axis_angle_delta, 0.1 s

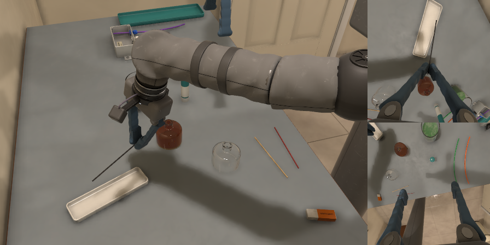R 419 -257 278, 0 0 -100, -13 -99 0, 124. L 679 -78 103, 19 -13 -97, 43 -88 20, 1. Camera 764 483 689, -24 -69 -69, -94 33 0

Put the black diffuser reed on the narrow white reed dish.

right position: 0.0 0.0 0.0
left position: 2.6 2.5 -3.3; rotation: 0.58 -0.62 -0.53 11.3; gripper: 0.0
